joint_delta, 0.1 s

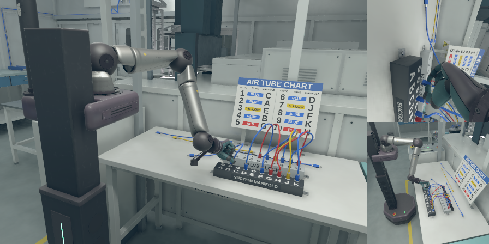R joints 25 91 -33 96 -17 -75 -32, 428 -399 64, 34 -73 -59, 91 42 0, 1, tips 16 35 106, 19 57 108, 7 45 63, -10 43 56, -22 41 51. Torso joints 881. Base. Camera -620 -611 554, 87 39 -29, 41 -91 2

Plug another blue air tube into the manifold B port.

R503482495512447522547499t505522487i505478483m500500500r500500500l500500500 B500500500
